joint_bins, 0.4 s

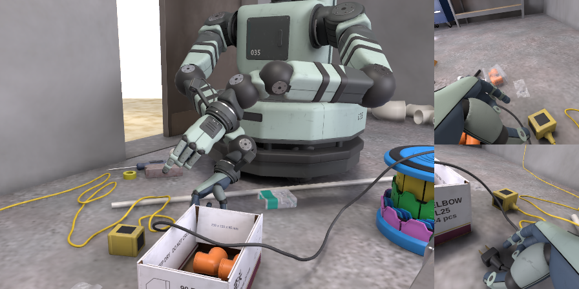R joints 59 -9 77 58 28 66 6, 543 111 18, 43 45 -79, 70 -71 -2, 29, tips 13 11 104, 13 68 105, 5 37 63, -8 34 56. L joints 54 33 123 88 37 45 -41, 639 99 175, 29 -57 -77, -88 -47 1, 29, tips 13 -11 104, 13 -68 105, 5 -37 62, -8 -33 56. Torso joints 21. Camera 1105 563 382, -77 -59 -25, -61 79 1

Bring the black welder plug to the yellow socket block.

127 122 128 120 127 127 126 90 128 128 128 128 128 128 128 128 128 128 128 128 128 128 128 128 128 128 128 92 128 128 128 128 128 128 128 128 128 128 128 128 128
